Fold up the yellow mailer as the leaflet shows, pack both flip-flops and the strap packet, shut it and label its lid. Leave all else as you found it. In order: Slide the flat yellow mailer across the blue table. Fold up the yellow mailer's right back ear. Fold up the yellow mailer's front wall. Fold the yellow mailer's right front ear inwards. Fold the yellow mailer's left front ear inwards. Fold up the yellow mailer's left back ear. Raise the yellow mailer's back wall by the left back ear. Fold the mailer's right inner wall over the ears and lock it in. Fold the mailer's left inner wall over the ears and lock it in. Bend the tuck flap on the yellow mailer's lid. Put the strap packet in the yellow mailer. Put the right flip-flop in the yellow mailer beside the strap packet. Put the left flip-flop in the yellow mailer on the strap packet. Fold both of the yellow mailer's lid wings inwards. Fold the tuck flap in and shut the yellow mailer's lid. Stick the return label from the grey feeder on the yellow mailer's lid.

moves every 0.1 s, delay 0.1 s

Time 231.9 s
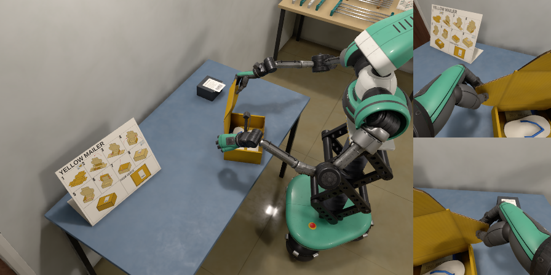C548 R540819615458580457430501571000t515538624i520550624m506551626r487552622l473549610e654804652 L522819529493579561599499514000t515462624i521450625m505449624r487448622l472451609e625806470

R507500491500519499500 L503500501500492499500
R506500490500519499500 L503500501500492499500
R506500490500519500500 L503500501500491500500
R505501489500519500500 L503500501500491500500
R505501489500518499500e486504479 L504500501500492500500
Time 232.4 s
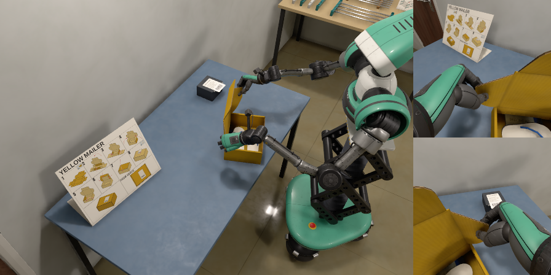C548 R543819611446580474457501590000t515538624i520550624m506551626r487552622l473549610e650809643 L523819529484579559596499528000t515462624i521451625m505448624r487448622l472451609e627809471

R504501489500518499500e484502479 L503500501500492499500
R503501489500519499500 L503500501500492499500
R502501488500519499500 L503500501500492500500
R501501488500519499500 L503500501500491500500
R501501488500519499500 L503500501500491500500
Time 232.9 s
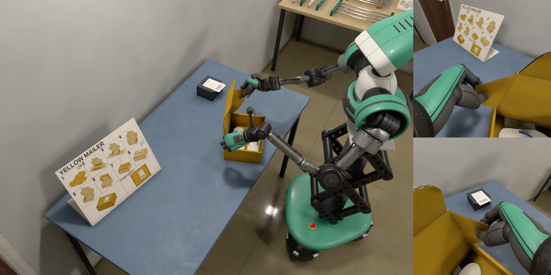C548 R545819607441580493489500599000t515538624i520550624m506551626r487552622l473549610e642810630 L525818530476579556591499542000t515462624i521451625m505448625r487447622l472451609e629811473

R500501488500518499500 L502500501500492500500i498516492m500506496r502508496
R499502488500518500500 L502500501500492499500
R499502488500519500500 L503500502500492499500
R498501489500519500500 L507500503500493500500i498515493r501508496
R497501490500517500500m499490494e491495460 L510500504500495500500
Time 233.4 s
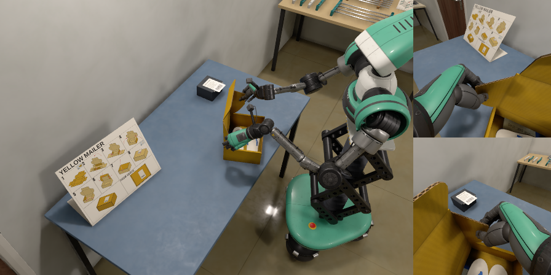C548 R545819601443580516526500597000t515538624i520550624m506551626r487552622l473549610e634807615 L527819531468579551584499554000t515462624i521450625m504448624r487447622l472451609e630813476

R498501493500511499500e497499467 L508500504
Re500500485
L501499501
Rm502491496
hold
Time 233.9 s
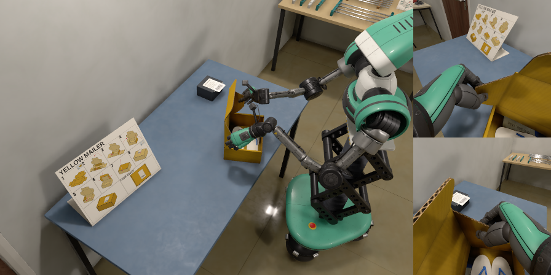C548 R545819600444581519532499595000t515538624i520550624m504551625r487551622l473549610e633806606 L529819531468580551584499555000t515462624i520450625m504448624r487447622l472451609e631814477

hold
R501500503t502515494i500494497m500495497r501498499 L501500500500499499500
R501499505499498500500t499500500i500499500m499500500r500499500e501501509 L503500501500497499500
R501499503499492500500t500499500i500501500m499501500r500501500l500501500e504503518 L506499504500491500500
R501499500499485501500t500499500i500502500m499502500r500501499l500502500 L510499507500485500500
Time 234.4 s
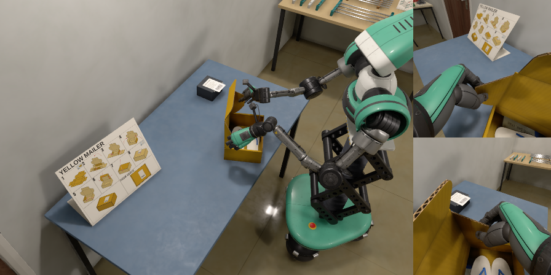C548 R545819601443581516527500596001t515536624i520552624m504552626r487552622l473549610e634807610 L530819532465580549580498559000t514462624i520450625m504448624r487447622l472451609e631815478

R502500498499482500500t500499499i500502499m500502499r500502500l500503500 L511499509500482500500
R502500497499481500500t500498500i500502500m500502500r500503500l500504500 L510499510499481500500e498504521
R502500496500481500500t500492500i500509500m500507498r500510500l500511500 L509499510499481500500e496502523
R503500496500481500500t500487501i500514500m500515500r500515500l499520500 L509500510500481500500e495500524
R503499498499481500500t500484500i500520499m500518500r500517500l500518500 L508499511500481500500e491497522
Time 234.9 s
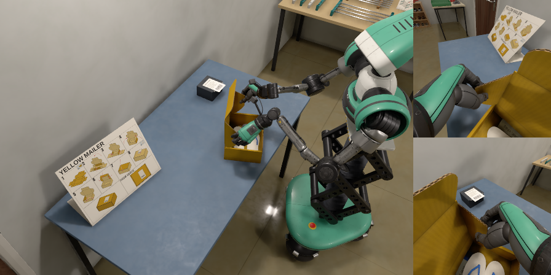C548 R546819599441581496493500600019t515529624i520565625m504561625r487562622l473562610e640812621 L534819536451580535557499582000t515461624i520450626m504448624r487448621l472451609e631817489

R504499499499481500500t500489500i501519498m500513500r500512500l499514500 L507499512499481500500e487493520
R504500500499481501500t500495500i501513499m500507500r500508500l500509499 L506500513499481500500e487492524
R503500500499481501500i501503501m500503500 L505500513500481500500e490492529
R503500501499481500500i500495502e516503518 L504500513500481499500e491492532
R504499501499482500500i500492501 L503500513499482499500
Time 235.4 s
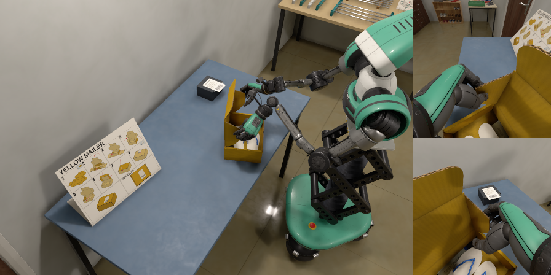C548 R548819598446580475459502591046t515518624i521582625m504576625r487576622l473578609e648814632 L536819541442580516525500597000t515461624i521449626m504448624r487449621l472451609e625813502

R503499500499489500500i500492500m501500500 L502500508499488500500i499518492r501504498
R501499499500496500500i500492500m500499500 L500499503
Ri500493500m500499500 L500499500
Ri500494500
Ri500494500
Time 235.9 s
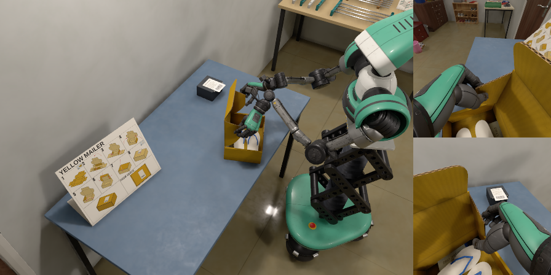C548 R548819598449580469450502587042t515518624i521576626m504575625r487576622l473578609e651814635 L537819542440580509515501599000t515461624i519449626m504448624r488449621l472451609e624812507

R500500500
Ri500496499
hold
R501500499
R506501498500501502500 L503501499501502502500
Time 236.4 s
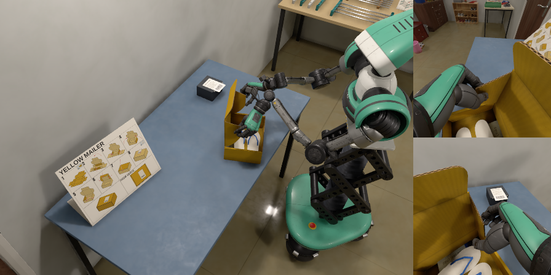C548 R548819598449580469450502587041t515518624i521574625m504575625r487576622l473578609e651814635 L537819543440580509515501599000t515461624i519449626m504448624r488449621l472451609e624812507

R512503496501502506500 L507503499501504505500
R515507495502502509500i501498500 L511506498502503509500
R515510495502501512500 L514508498502501512500
R515513497502500515500 L516511498503500514500t503473487i499520491r500503499
R516515497503499516500 L516513498503500515500
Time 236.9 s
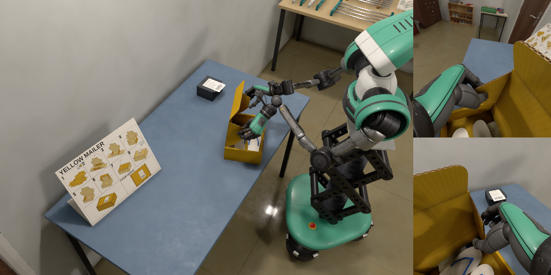C548 R556823596433569473453489588041t515518624i522574625m504575625r487576622l473578609e662818637 L543822542426566514519501598000t516461624i521449626m504449624r487449621l472451609e632818499

R515516497503500516500e529505510 L515515497503500516500
R514517497503500516500 L514516498503500517500i497518492
R512519497503500517500i499498499 L513517499503500516500
R511520497503500516500i499499499 L512518499503500516500e515505484
R510518498502500515500 L510517499502501515500
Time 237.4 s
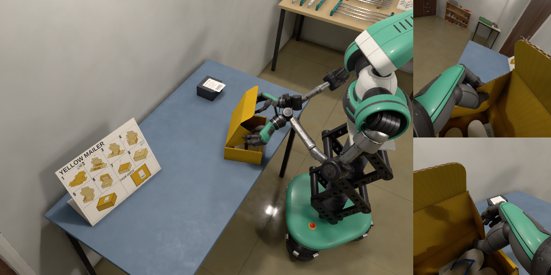C548 R562831595415548476459471587042t515518624i521575625m504575625r487576622l473578609e675821640 L550829541410540516519501598000t516461624i522449626m504449623r487450621l472451609e643823490

R508516499502499513500i500499500 L508516499502501512500
R504511499501499508500 L505511500501500507500
L501505501501500503500
L499502501
R499500500
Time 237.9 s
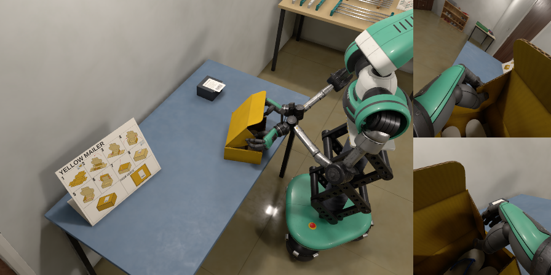C548 R564835595411539476462466586042t515518624i521575625m504575625r487576622l473578609e679821640 L552832541407531518519501598000t516461624i522449626m504449623r487450621l472451609e646824488

R500499500t500498500i500500501m500502500r500502500l500502500
R513493505t500492500i500507501m500508500r500508500l500507500
R528486513i500508500
R530477525502499498500i500507500l500505500e523480534
R523471536503497496500i500503500e519469545 L500501500499500500500
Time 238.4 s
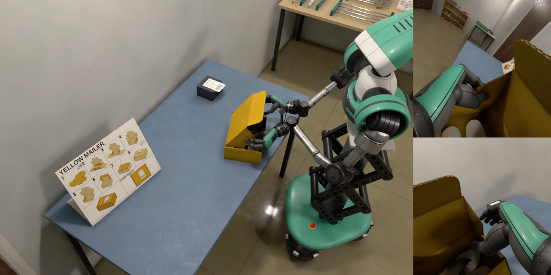C548 R574827602412542475460466585058t514511624i521584626m504583625r487583622l473586609e686817648 L552832541407531518519501598000t516461624i522449626m504449623r487450621l472451609e646824488

R515469539506494492500i500500499e513458550
R509472536508492488500i500499500e507449549
R499473530509490486500i500499500 L499501500t501473487i497519491
R490473525510490486500
R485471516510490486500
